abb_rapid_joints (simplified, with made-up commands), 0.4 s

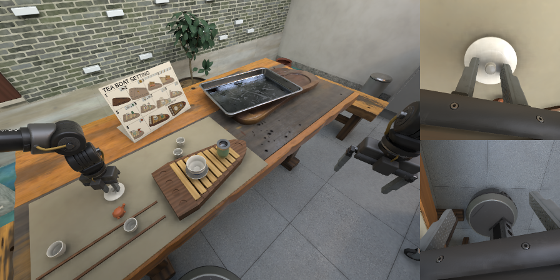R joints 128 64 -127 125 -80 12 2, 400 -430 231, 0 0 -100, -59 -81 0, 110. L joints 92 55 -121 107 -61 -7 -31, 443 404 38, 0 0 -100, 16 -99 0, 33. Torso joints 743. Base. Head 1 46. Camera 130 3 660, 69 2 -72, 3 -100 0
T_ROB_R: MoveAbsJ [128.1,64.2,-126.7,124.6,-79.8,12.1,2.2], v10, fine, tool0;
T_ROB_R: g_MoveTo 109.5;
T_ROB_L: MoveAbsJ [91.6,55.1,-121.2,107.1,-61.1,-7.4,-31.2], v10, fine, tool0;
T_ROB_L: g_MoveTo 32.7;
Set_torso [743.4];
Set_base [0.0,0.0,0.0];
Set_head [1.5,46.3];

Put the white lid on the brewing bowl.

T_ROB_L: g_MoveTo 0.0;
Set_head [1.4,46.3];
